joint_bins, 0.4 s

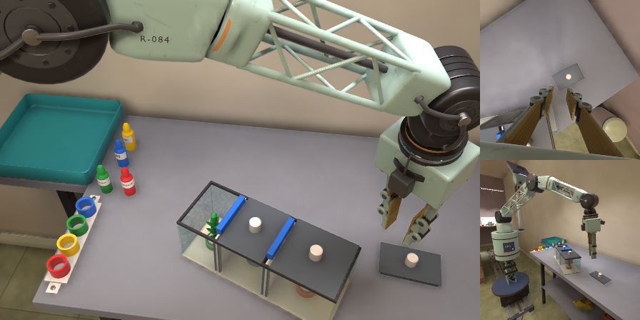R joints -16 61 53 6 59 -35, 1059 319 964, 9 12 -99, 74 -67 -1, 37. Torso joints 147. Base. Camera 830 -215 1653, -9 69 -72, 99 13 0

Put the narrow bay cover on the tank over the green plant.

130 156 91 138 130 108 54 128 128 128 128
